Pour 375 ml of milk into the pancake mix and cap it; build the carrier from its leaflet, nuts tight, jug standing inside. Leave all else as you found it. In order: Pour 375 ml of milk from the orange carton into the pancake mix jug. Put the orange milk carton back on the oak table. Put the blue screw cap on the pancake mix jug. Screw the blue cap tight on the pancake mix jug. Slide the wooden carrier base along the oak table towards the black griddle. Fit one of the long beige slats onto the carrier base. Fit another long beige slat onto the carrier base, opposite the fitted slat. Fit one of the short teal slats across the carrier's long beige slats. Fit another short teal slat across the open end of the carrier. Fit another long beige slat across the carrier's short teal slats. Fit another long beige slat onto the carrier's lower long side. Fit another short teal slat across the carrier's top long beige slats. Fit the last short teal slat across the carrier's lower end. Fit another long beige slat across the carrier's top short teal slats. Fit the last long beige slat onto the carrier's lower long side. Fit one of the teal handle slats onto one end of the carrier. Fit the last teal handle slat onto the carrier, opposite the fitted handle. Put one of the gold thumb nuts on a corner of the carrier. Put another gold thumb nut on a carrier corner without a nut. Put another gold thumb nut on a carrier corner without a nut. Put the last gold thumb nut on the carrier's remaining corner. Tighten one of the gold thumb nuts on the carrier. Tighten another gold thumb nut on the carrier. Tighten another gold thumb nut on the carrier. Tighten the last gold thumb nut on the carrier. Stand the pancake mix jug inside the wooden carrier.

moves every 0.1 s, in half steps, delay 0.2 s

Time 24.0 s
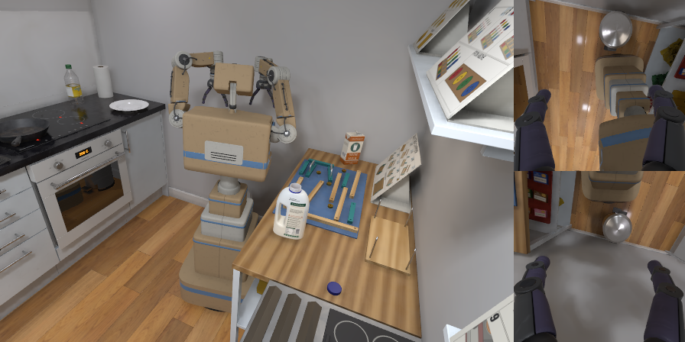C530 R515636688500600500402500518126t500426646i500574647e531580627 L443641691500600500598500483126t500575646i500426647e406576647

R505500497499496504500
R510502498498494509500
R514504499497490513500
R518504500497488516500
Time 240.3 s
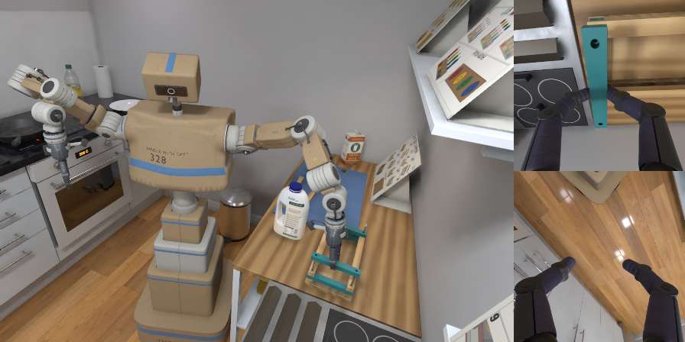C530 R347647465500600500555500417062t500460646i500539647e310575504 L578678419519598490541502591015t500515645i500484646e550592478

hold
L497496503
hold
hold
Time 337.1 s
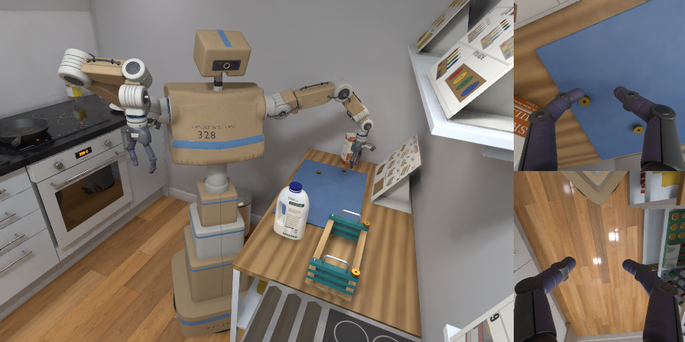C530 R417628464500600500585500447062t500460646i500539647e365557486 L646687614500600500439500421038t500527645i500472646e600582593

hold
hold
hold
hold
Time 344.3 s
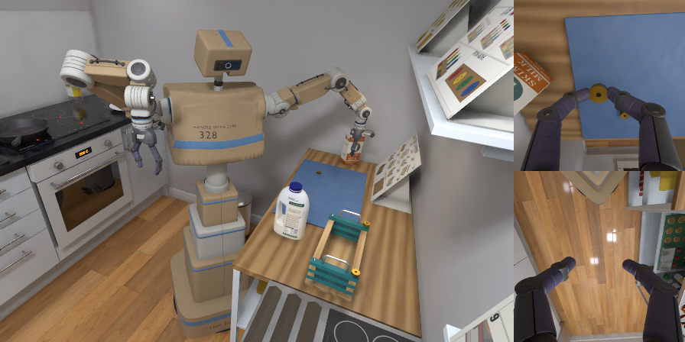C530 R418628464500600499586500448062t500460646i500539647e369557482 L644674616500600500463500407017t500516645i500483646e595572598

B501499431
B501499424
B500499421
B500499419
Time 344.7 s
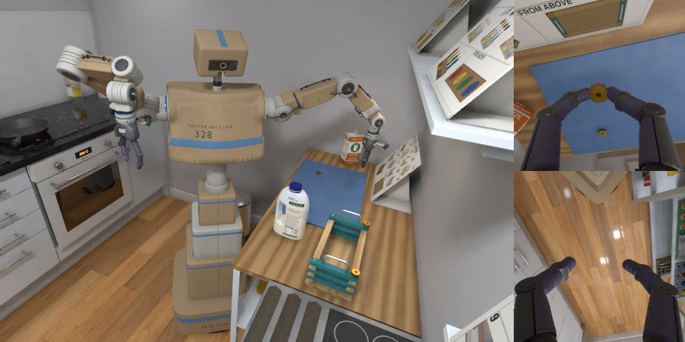C530 R401628473500600499575500434062t500460646i500539647e356557498 L651674582500600500447500415017t500516645i500483646e599572576

B500498417
B501499420
B501499423
L499496502 B500499428
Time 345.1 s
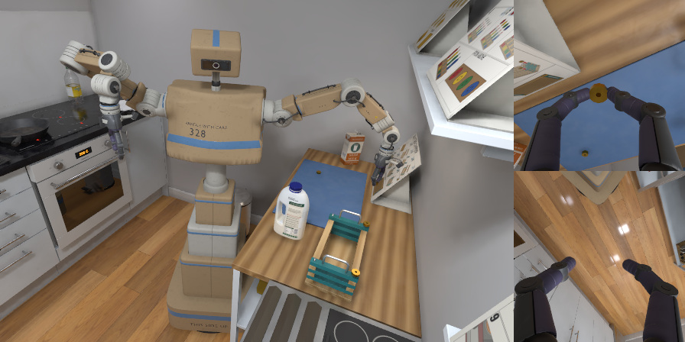C530 R382628489500600499558500418062t500460646i500539647e345557524 L650674538500600500429500430017t500516645i500483646e598572544

B500499435
B501499445
B501499454
B500499466
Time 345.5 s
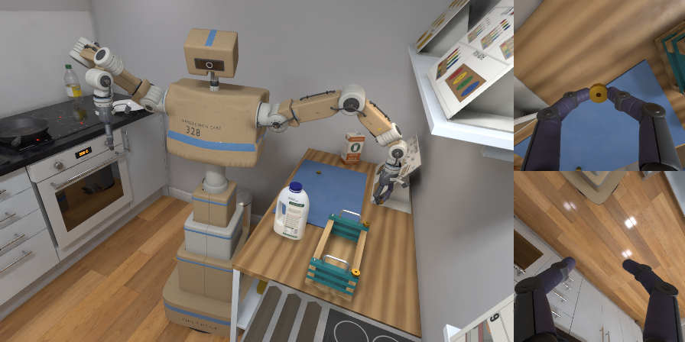C530 R369628506500600499540500409062t500460646i500539647e339557549 L642673501500600500416500445017t500516645i500483646e592572516

B500500479
B500500491
hold
hold
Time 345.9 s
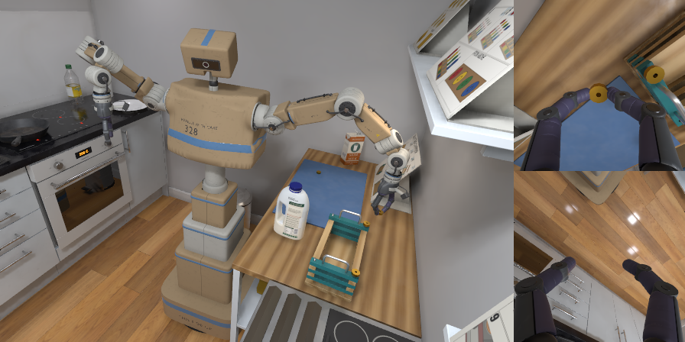C530 R365628515500600500532500405062t500460646i500539647e339557562 L636673486500600500412500453017t500516645i500483646e586572503

hold
L474480509500474500500 B500500500
L450466513500448500500
L433458512500436500500
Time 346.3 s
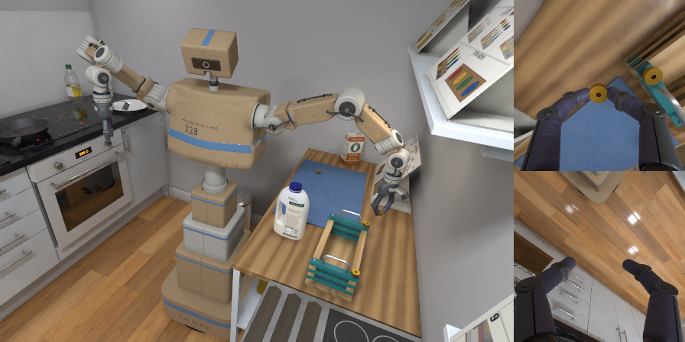C530 R365628515500600500532500405062t500460646i500539647e339557562 L636673486500600500412500452017t500516645i500483646e586572502

L430462506500438500500
L428464502500436500500
L428468502500438500500
L426470501500438503500
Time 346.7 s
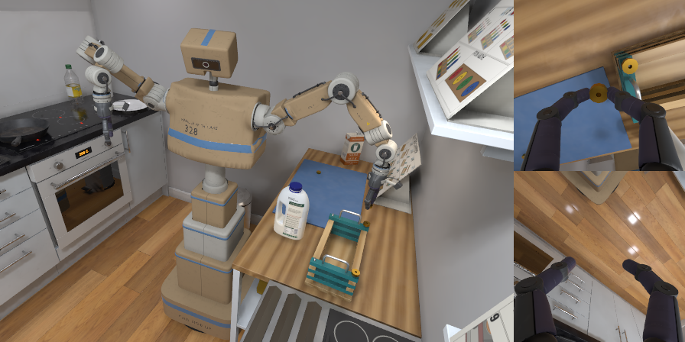C530 R365628515500600500532500405062t500460646i500539647e339557562 L622666487501600500442500419017t500516645i500483646e579560504

L428470502500438503500t500469482i500546468
L425472502502438501500
L423478501502438501500e486470548
L426490501500438503500e507486560
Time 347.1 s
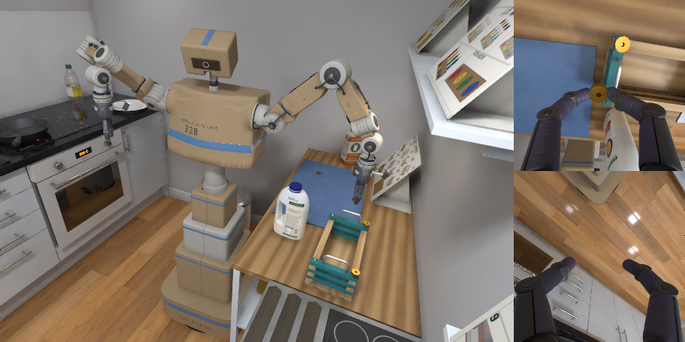C530 R365628515499600500532500405062t500460646i500539647e339557562 L607660487501600500483500401017t500516645i500483646e571550509

L433504502499438502500e517500548
L452530504500440500500e535522527
L472548502502446501500e552542512
L487538500502466501500e540536502
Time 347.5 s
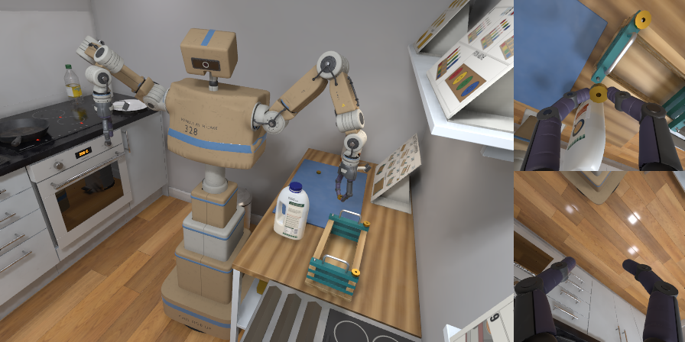C530 R365628515500600500532500405062t500460646i500539647e339557562 L593660487501600499527499404017t500516645i500483646e570546519

hold
L499498502500498500500
hold
L500502503
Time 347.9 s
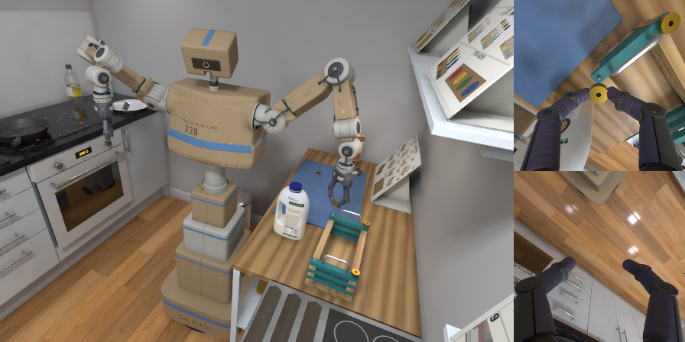C530 R365628515500600500532500405062t500460646i500539647e339557562 L591666486500600501546500411017t500516645i500483646e577552521

L500524503502500501500
L502546501503500503500
L499546502
L499534502
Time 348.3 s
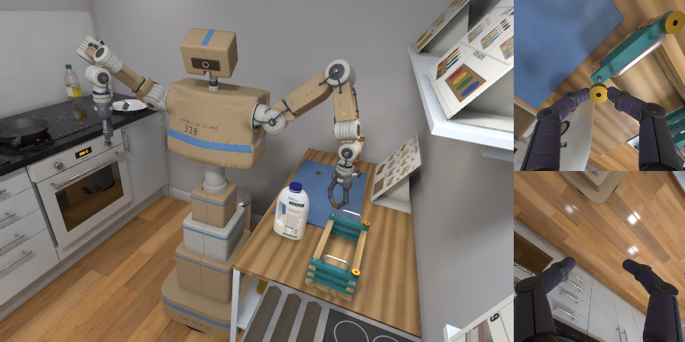C530 R365628515500600500532500405062t500460646i500539647e339557562 L591670487499600501546501411017t500516645i500483646e578553520

L497522503
L499516504
hold
hold
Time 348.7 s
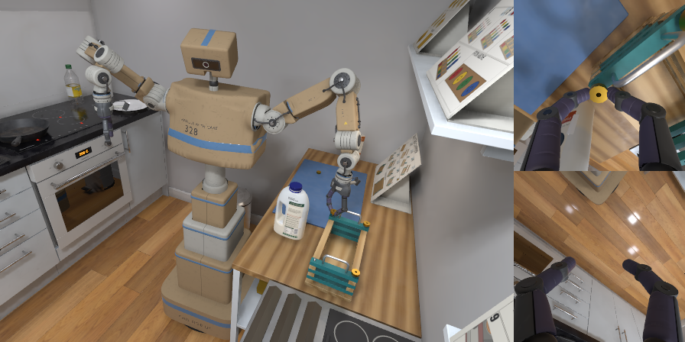C530 R365628515500600500532500405062t500460646i500539647e339557562 L591677486499600502546502411017t500516645i500483646e582559516

L499498502
hold
hold
L499500504
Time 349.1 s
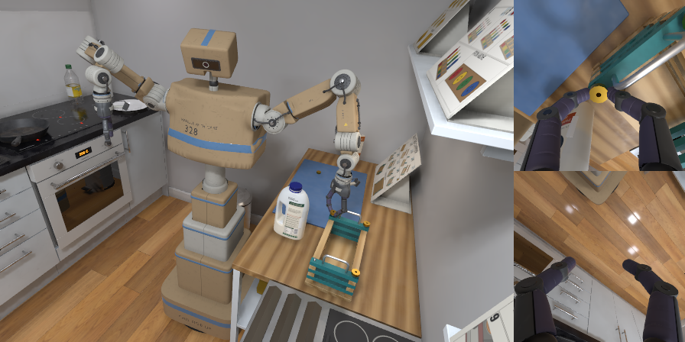C530 R365628515500600500532500405062t500460646i500539647e339557562 L591678486499600502546502411017t500516645i500483646e583560515

L497502503500508500500
L499502502500540500500
L497500503500576500500
L497498503500596500500
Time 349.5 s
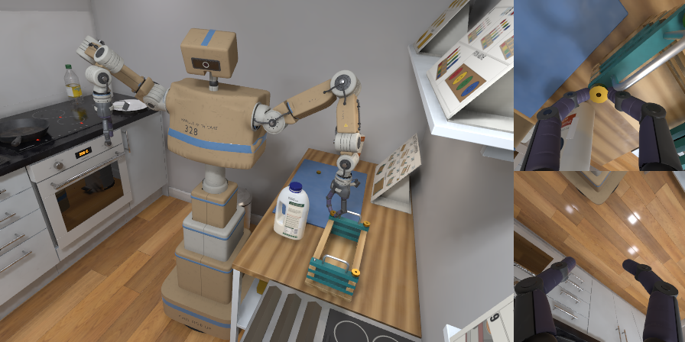C530 R365628515500600500532500405062t500460646i500539647e339557562 L591679486499600502542502409017t500516645i500483646e583561515

L497498503500604500500
L497500503500602500500
L497500503499602502500
L497498503499600502500
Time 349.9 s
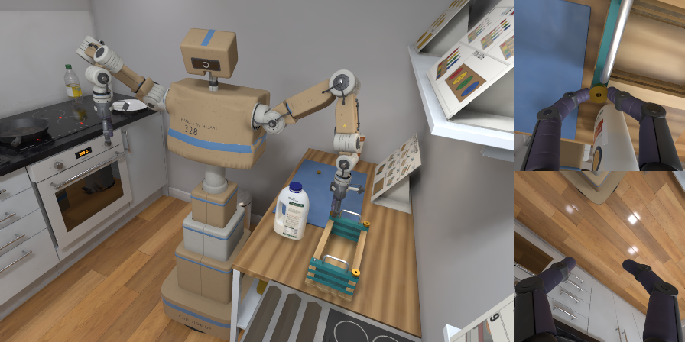C530 R365628515500600500532500405062t500460646i500539647e339557562 L591679486501600502476502403017t500516645i500483646e582559513

L497498503500602500500
L497500503500600500500e487494481
L497500503500594500500
L499498504500562500500t500470483
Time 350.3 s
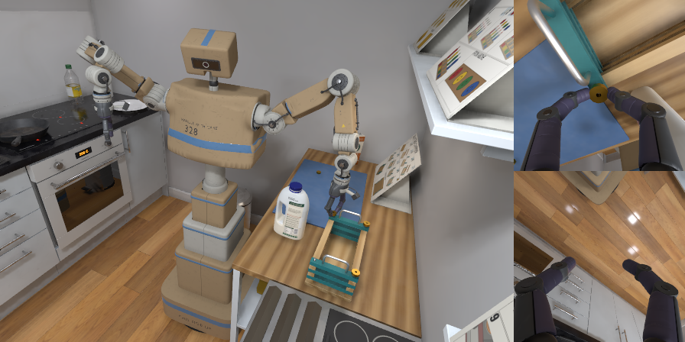C530 R365628515500600500532500405062t500460646i500539647e339557562 L591679486502600502418502443017t500516645i500483646e580558510

hold
hold
hold
Lt500484493i500527487
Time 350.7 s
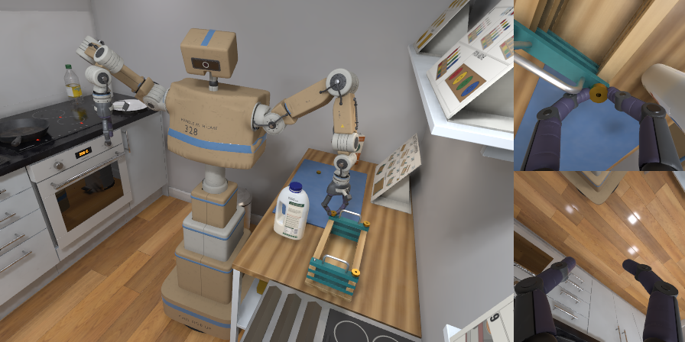C530 R365628515500600500532500405062t500460646i500539647e339557562 L591679487502600501403502476017t500516645i500483646e578557508

Lt500499500i500501500
Lt500502500i500498500
L499498502t500504500i500496500
Lt500508500i500493500
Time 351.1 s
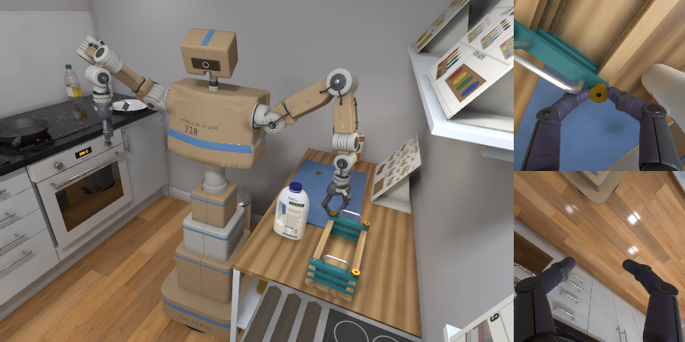C530 R365628515500600500532500405062t500460646i500539647e339557562 L591679487502600501403502476019t500517645i500481646e578557508

Lt500510500i500492500
Lt500507500i500494500
Lt500503500i500497500
hold
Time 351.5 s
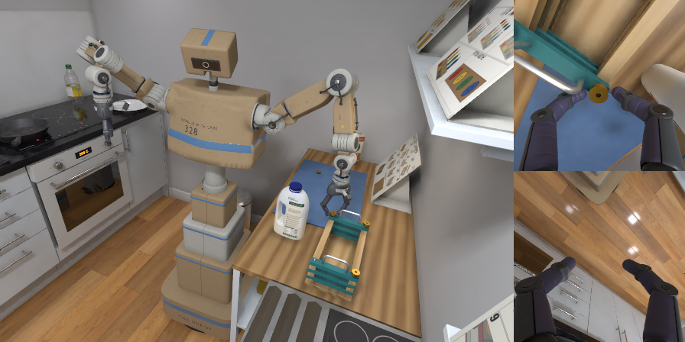C530 R365628515500600500532500405062t500460646i500539647e339557562 L590679486502600501403502475036t500526645i500474646e578557508

L497496500
hold
hold
hold
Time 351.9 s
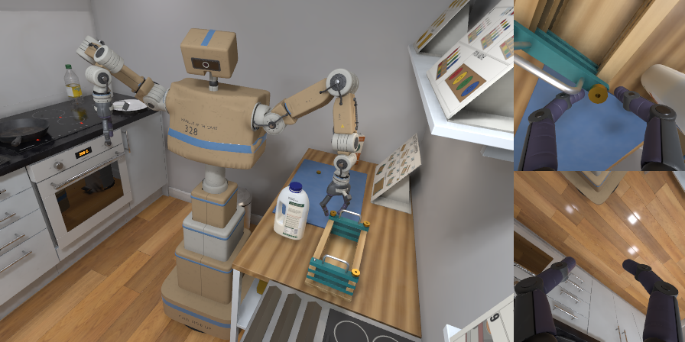C530 R365628515500600500532500405062t500460646i500539647e339557562 L590679486502600501403502475038t500528645i500473646e578557508

L499470504
L503444513
L515442544499498502500
L527460580499496502500
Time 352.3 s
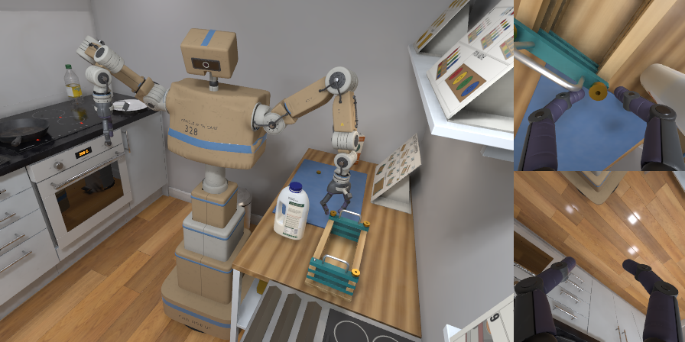C530 R365628515499600500532500405062t500460646i500539647e339557562 L590675486502600501403502475038t500528645i500473646e577556509

L538492607499494502500
L543518617
L544534615502496501500
L544540615502494501500
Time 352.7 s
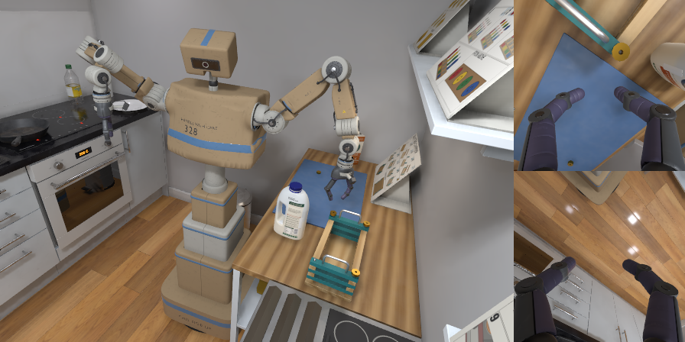C530 R365628515500600500532500405062t500460646i500539647e339557562 L596670503501600500404501473038t500528645i500473646e574549521

L541546613e539538528
L541548613500496500500e540546515
L539548606500494500500e539550519
L534544596
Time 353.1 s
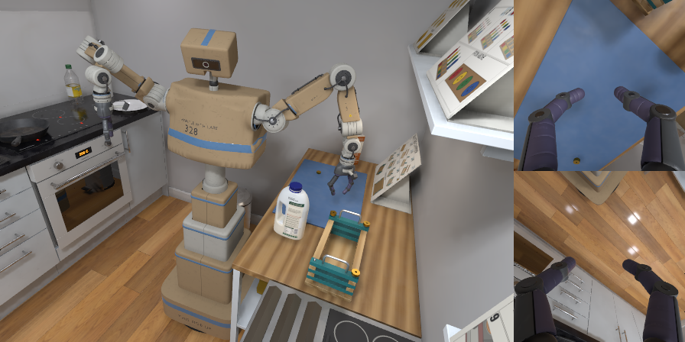C530 R365628515500600500532500405062t500460646i500539647e339557562 L605679526500600500405500470038t500528645i500473646e582556529

L521528562
L507508526
hold
hold
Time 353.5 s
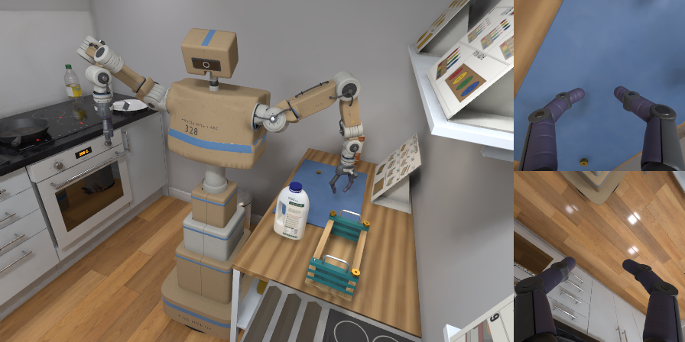C530 R365628515500600500532500405062t500460646i500539647e339557562 L611687542499600499405499468038t500528645i500473646e589565534

hold
hold
B500500503
B500500513
